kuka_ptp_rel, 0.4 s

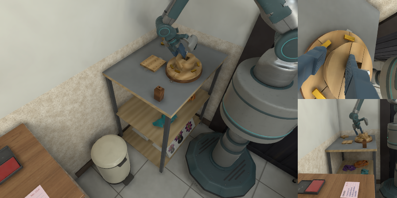R joints -28 45 108 -33 57 -55, 463 103 100, -12 -58 -81, -93 -22 29, 43. Torso joints 251. Base. Camera -133 792 705, 54 -39 -75, -59 -81 0

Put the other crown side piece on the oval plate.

PTP_REL {A1 0.42, A2 -9.56, A3 2.81, A4 5.38, A5 1.02, A6 -6.08}
